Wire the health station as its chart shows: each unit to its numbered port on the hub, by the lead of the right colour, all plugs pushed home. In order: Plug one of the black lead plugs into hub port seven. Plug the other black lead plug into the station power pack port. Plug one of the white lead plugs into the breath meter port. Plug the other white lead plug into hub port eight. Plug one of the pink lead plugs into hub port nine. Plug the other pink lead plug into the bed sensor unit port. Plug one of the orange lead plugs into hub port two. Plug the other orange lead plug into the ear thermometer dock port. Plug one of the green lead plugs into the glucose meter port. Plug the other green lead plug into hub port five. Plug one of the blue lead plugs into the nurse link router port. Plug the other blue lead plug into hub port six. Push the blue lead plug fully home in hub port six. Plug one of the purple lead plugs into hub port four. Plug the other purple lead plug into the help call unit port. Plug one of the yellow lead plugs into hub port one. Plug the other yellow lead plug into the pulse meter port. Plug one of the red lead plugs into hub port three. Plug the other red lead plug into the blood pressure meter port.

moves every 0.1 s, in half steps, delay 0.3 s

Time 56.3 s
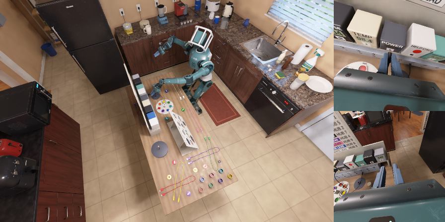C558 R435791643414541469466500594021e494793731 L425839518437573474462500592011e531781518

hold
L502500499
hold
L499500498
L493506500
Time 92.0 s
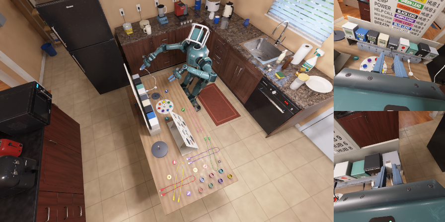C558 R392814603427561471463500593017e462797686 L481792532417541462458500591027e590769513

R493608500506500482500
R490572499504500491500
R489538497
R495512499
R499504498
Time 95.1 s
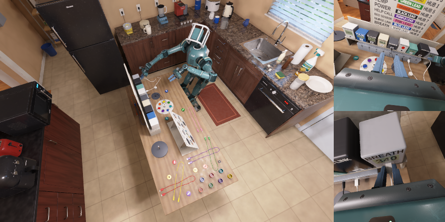C558 R382846600438575475463500593017e465807671 L481791532417541462458500591027e590769513

R501500502
R508490505
R516476507
R521450508498500501500e489480532
R524426509497500507500e488470542
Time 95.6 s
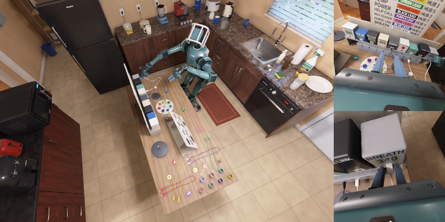C558 R383845600437574474462500593027e465807673 L481792532417541462458500591027e590769513

R520402506494500513500e489464539
R515384502493500519500
R512372500492500521500
R512368500492500521500
R511370503492500521500
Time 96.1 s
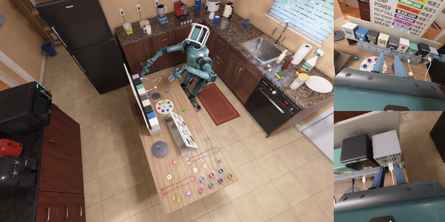C558 R388826602432568472462501593027e462799683 L481792532417541462458500591027e590769513

R513370502491500524500e500454512
R514374503490500522500e502452515
R518386506493500519500
R524408516494498518500 L499502503
R534434526495498515500 L498502504
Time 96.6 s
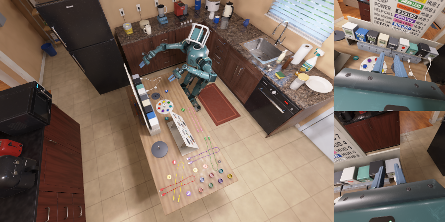C558 R392789602419549467462500593027e462787687 L481792532417541462458500591027e590769513

R543462537496498509500 L495500508
R552486548497498507500 L495500510
R561520559498498501500e507514573 L495500510499500498500
R570544565501498497500e512522582 L493500511
R577558573502498496500e519526589 L494500513
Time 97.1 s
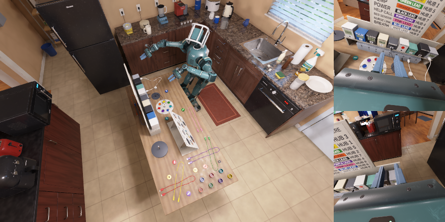C558 R402770609414536463461500592027e462784698 L481792533417541462458500591027e589768513

R578564574503498493500 L494500513502500499500
R577566573502498492500 L492500514
R572562569503498493500 L493502511
R554548551 L495502508
R533530531502498496500 L497500507
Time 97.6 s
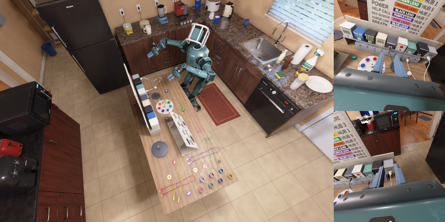C558 R422782629415537462459500591027e468791722 L479792537418542462458500591027e585766514

R516518514
hold
R500502500
hold
B499500501
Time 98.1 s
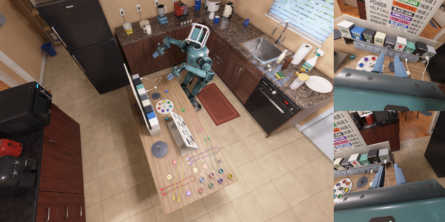C558 R432791639417540461457500590027e473794731 L478792539418542462458500591027e583765515

B494504510
B484512526
R503498498500500500500 B472520543
B464525555
B461526560
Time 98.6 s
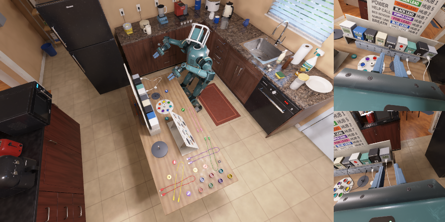C558 R435792633419541458454500589027e474794727 L484792535419542459455500589027e591765514

B462525558
B468522549
B478516535
B489508518
B501503509
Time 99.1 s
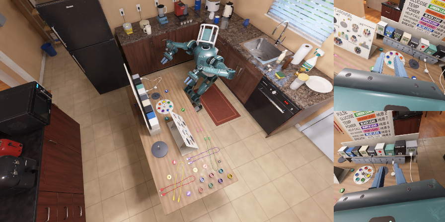C558 R466791601429540442437500577027e482794701 L535792516429542443437500578027e642765518

B513506515
B524515530
L502504492502500499500 B534523544
B540529555
B545533563
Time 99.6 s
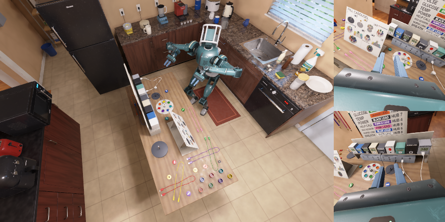C558 R470791586434540436431500572027e480794686 L546791506434542437431500572027e654765516

B548535567
B548535567
B546535566
B542531560
R502498503 B536526551
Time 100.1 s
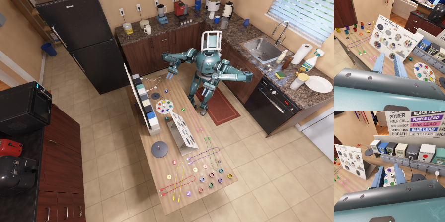C558 R482792524451541423415500553027e467794624 L575792464451543424416500554027e677765501

B528520539
B518512524
B508505511
L498498504
hold
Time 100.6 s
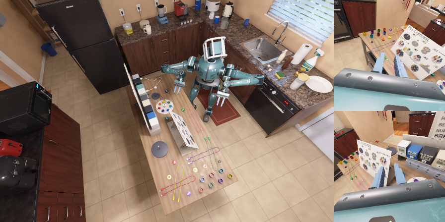C558 R501792482465541416407500538027e468794578 L602792440465543417408500539027e696765494

hold
hold
hold
hold
R510510489502496499497 L501504497500498500497
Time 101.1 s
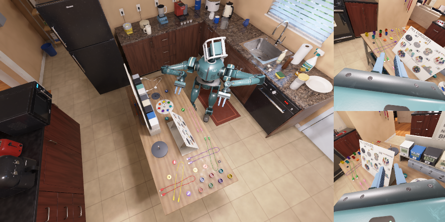C558 R501792482466541415407500538027e468794578 L603792440465543416408500538027e696765494

R520522476503492498497 L501508495502498499497
R539540456508488498500 L503516489503496498500
R555556441511482495500 L503522486504492500500
R563566431514480496500 L505526485504490500500
R566570427512478497500e526520435 L505528485505490497500
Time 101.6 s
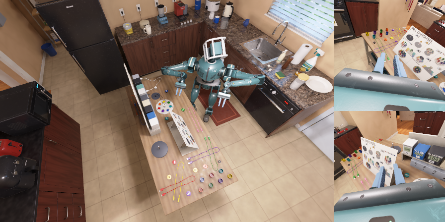C558 R506796477471544415405500532024e469796572 L603794439467544416407500536024e696765493

R568570426512476497500 L506526482505490497500
R568570426514476496500 L504528484506492499500
R568570426515478498500 L504528484506492499500
R568570426513478499500 L506526482506490499500
R567568429513476499500 L505526485504490500500
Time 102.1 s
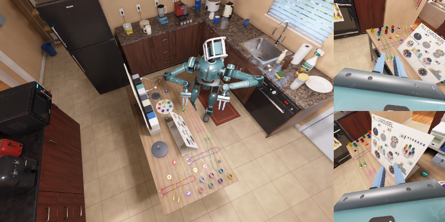C558 R524815457490556417401500512024e478802554 L604801434476549416404500528024e692766490

R569572428514476501500e554512439 L505528485504490500500
R566568427513478502500 L504528484506492499500
R566566427513478502500 L504526484506492499500e484496493
R566570427514476501500 L505526485506490499500
R561570430513478502500 L505526485506490499500
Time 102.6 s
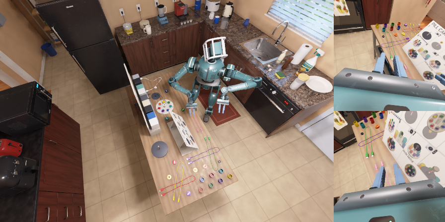C558 R543835436507567426400500491024e493807536 L606809430484553417402500519024e688767487

R541580440508484502500 L506534482506490499500
R519588451505490501500 L506536480506488499500
R503576466 L505532481506488499500
R496554481 L503522486504492500500
R493530492 L503510493503496501500
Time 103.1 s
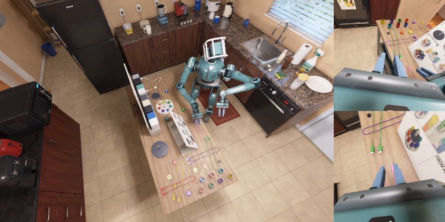C558 R557857419518574436404500474024e516813523 L607817425493558419400500509024e683768484

hold
R500500500
hold
R500504500
R502518496
R502536492
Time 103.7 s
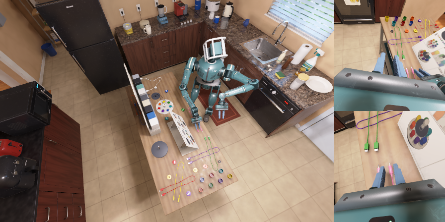C558 R556864417518574435404500473024e520816522 L608820423496560420400500505024e681769482

R502542492
R502540496
R500530500
R499516498
R499508498
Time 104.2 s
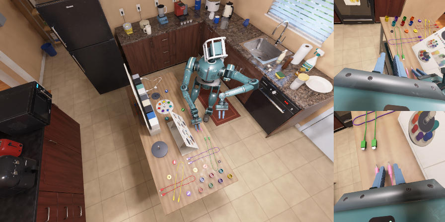C558 R557872415518574436404500473024e526820522 L608820423496560420400500505024e681769482

hold
hold
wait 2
R500500500500500500476
hold
hold
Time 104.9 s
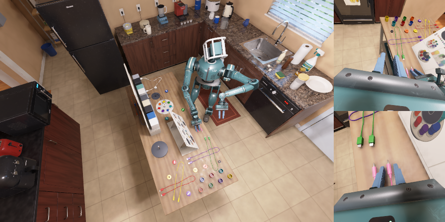C558 R557875415518574435404500473024e527821522 L608820423496560420400500505024e681769482

hold
hold
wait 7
R500474500e485482498
R498444504 L498502501
R484422517501502502500 L487512501502498499500
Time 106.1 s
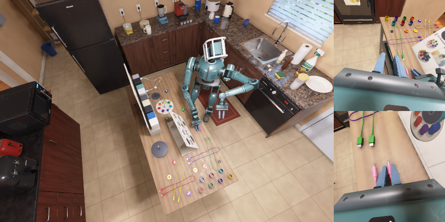C558 R557875415518574435404500473011e527821522 L608820423496560420400500505024e681769482

R470414532498502501500 L473524502504494500500
R455414549497502499500 L462534502504490500500e445500479
R444418562499504498500 L454542505506488499500e430504477
R440418567499504498500 L449546505507488500500e425510477
R442422566499504498500 L448546503507488500500
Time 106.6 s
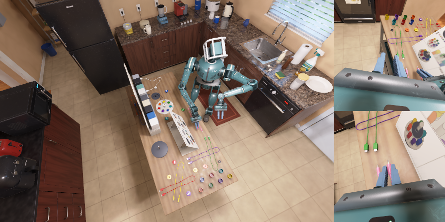C558 R552857420516574434403499475011e509813526 L604824423498562421400500502024e674769479

R441420564499504498500 L451546504507488500500
R441422564497504499500 L449544505505490501500
R441420564e442464559 L449544505505490501500
R441420564500504500500e449464559 L449546505508488502500
R444424562499504498500e457466556 L448546503508488502500
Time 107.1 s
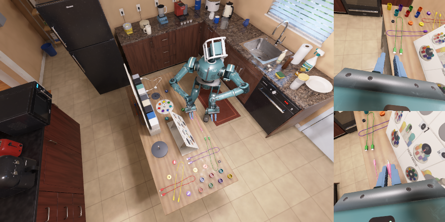C558 R535835438514572432402500479011e487805541 L590837424508567426400500490024e654774474

R452434555497504499500e463472555 L445550503508488502500
R467456534 L438562498508486502500
R487480513 L437572489505488501500
L453570477504492502500e430552516
L474556469501498502500
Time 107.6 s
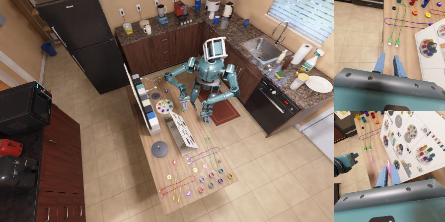C558 R521815455512570430401499483011e476797556 L575850425515572433402500478024e633785474

R500500500 L489530478
hold
hold
hold
L503510498
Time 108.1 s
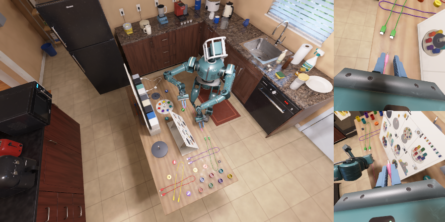C558 R520814455512570430402499483011e476796556 L566865420518574436404500473024e622795477

L505524497
L508538498
L506542499500502500500
L503538501
L500528500
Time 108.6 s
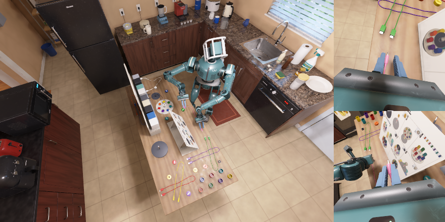C558 R520814455512570430401499483011e476796556 L567868419518574435404500473024e622798477

L500518500
L500510500
hold
hold
hold
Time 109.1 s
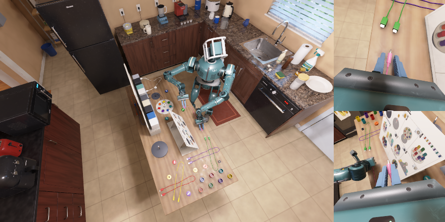C558 R520814455512570430401499483011e476796556 L567876419517574435403500474024e621803478

hold
L498502501500500500476
L499502503
hold
hold
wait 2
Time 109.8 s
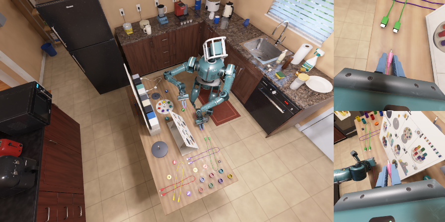C558 R520814455512570430402499483011e476796556 L568876419518574435403500474012e622803478

hold
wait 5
R498498501 L498468501
R498492504499502498500 L497434507e515452491
R494466513496508498500e498502504 L497408525e517432490
R487442522492514498500e490480518 L494400548e517428494
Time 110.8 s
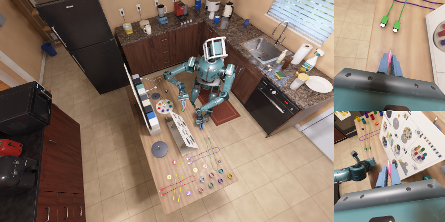C558 R519814455512570430401499483011e476796556 L567874420517574435403500474011e622801477

R482428528490516499500 L491394562
R478420530488518500500 L492396568
R478420530488520500500 L490398569
R478424530488520500500 L493400565e503436512
R478432530488518500500 L502404557499502498500e513436513
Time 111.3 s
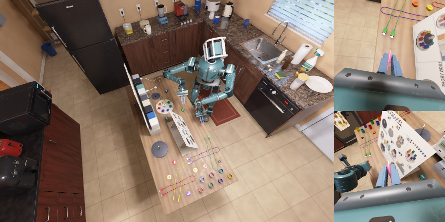C558 R516798461504564424400500495011e474791561 L565847433517574435403500475011e627782476

R478444530489518502500 L513406548496508498500e528438511
R480462529489518502500 L529412532492516498500
R481478526489518502500 L542416519487522498500
R481494526489516502500 L559424504483526499500
R480510529490516503500 L571430490480532498500
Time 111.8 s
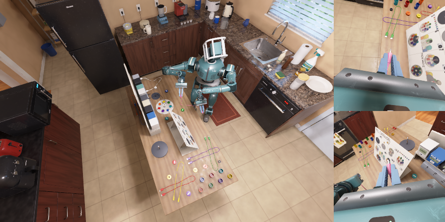C558 R510781470489556418401500513011e472785566 L567820447513571431402500482011e634766479

R480526529490518503500 L584434477476538498500e642478514
R482534528492518502500 L590438471475542501500e661496526
R483538526492516502500 L591442473474542504500e673522538
R485534525492514502500 L583448475478538506500e658544549
R486528520494510501500 L563460480483528506500e619544545
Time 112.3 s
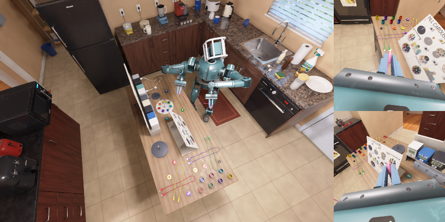C558 R504785477474547416404500530011e469788573 L588801444487555418401500515011e669759482

R491518512497506502500 L540474490489518505500
R496508505498504501500 L517488494494508501500
L505496497
hold
hold
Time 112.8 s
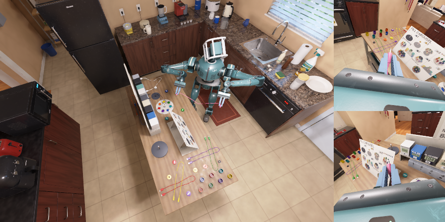C558 R501791482466542416407500538011e468791578 L603791440466542416407500538011e697768492

hold
hold
hold
hold
B499499499
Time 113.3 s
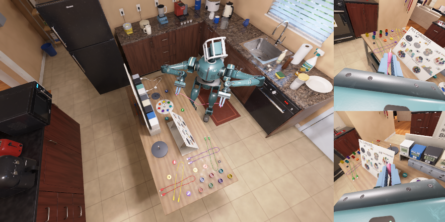C558 R501791482466542416407500538011e468791578 L603791440466542416407500538011e697768492

B493496494
B484490484
B474484473
B465479465
B457475458
